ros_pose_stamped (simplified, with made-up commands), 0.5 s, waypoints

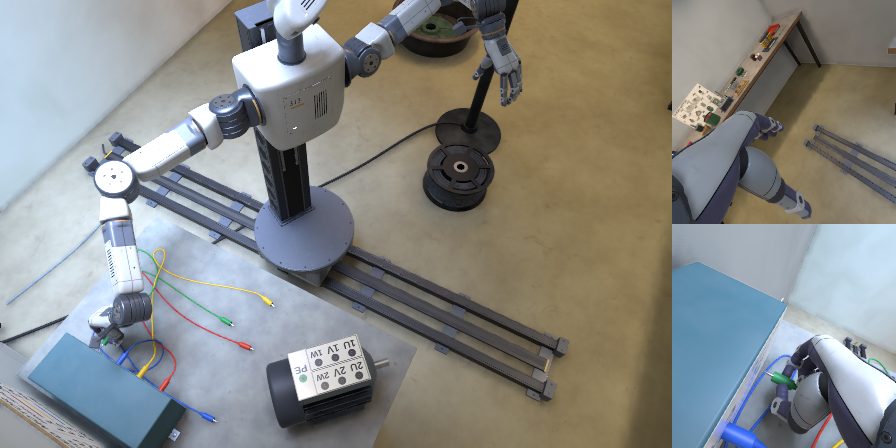R 350 -783 48, 15 -26 -95, -87 -49 0, 2, tips 18 34 106, 18 58 108, 6 45 63, -10 43 56, -22 42 51. L 429 401 387, 0 0 -100, -100 0 0, 96, tips 15 12 123, 21 -106 124, 4 -106 125, -13 -107 122, -28 -104 102. Base. Camera 1029 -493 1289, -44 29 -85, 55 83 -1
right_pose: {position: {x: 0.3500, y: -0.7833, z: 0.0479}, orientation: {x: 0.852, y: -0.500, z: 0.132, w: 0.076}}
right_gripper: {position: 0.0018}
right_thumb: {thumb_x: 0.0185, thumb_y: 0.0343, thumb_z: 0.1062}
right_index: {index_x: 0.0184, index_y: 0.0576, index_z: 0.1076}
right_middle: {middle_x: 0.0062, middle_y: 0.0446, middle_z: 0.0628}
right_ring: {ring_x: -0.0097, ring_y: 0.0433, ring_z: 0.0556}
right_little: {little_x: -0.0219, little_y: 0.0418, little_z: 0.0509}
left_pose: {position: {x: 0.4293, y: 0.4009, z: 0.3875}, orientation: {x: 0.707, y: -0.707, z: 0.000, w: 0.000}}
left_gripper: {position: 0.0960}
left_thumb: {thumb_x: 0.0150, thumb_y: 0.0120, thumb_z: 0.1231}
left_index: {index_x: 0.0211, index_y: -0.1056, index_z: 0.1242}
left_middle: {middle_x: 0.0040, middle_y: -0.1062, middle_z: 0.1253}
left_ring: {ring_x: -0.0125, ring_y: -0.1069, ring_z: 0.1215}
left_little: {little_x: -0.0281, little_y: -0.1044, little_z: 0.1022}
base: {forward: 0.0000, left: 0.0000, turn_left: 0.000}

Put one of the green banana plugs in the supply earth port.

right_pose: {position: {x: 0.3563, y: -0.7945, z: 0.0494}, orientation: {x: 0.854, y: -0.499, z: 0.128, w: 0.075}}
right_gripper: {position: 0.0000}
right_thumb: {thumb_x: 0.0198, thumb_y: 0.0424, thumb_z: 0.1028}
right_index: {index_x: 0.0200, index_y: 0.0504, index_z: 0.1041}
right_middle: {middle_x: 0.0063, middle_y: 0.0441, middle_z: 0.0631}
right_ring: {ring_x: -0.0099, ring_y: 0.0429, ring_z: 0.0556}
right_little: {little_x: -0.0215, little_y: 0.0418, little_z: 0.0509}
base: {forward: -0.0001, left: 0.0000, turn_left: 0.000}
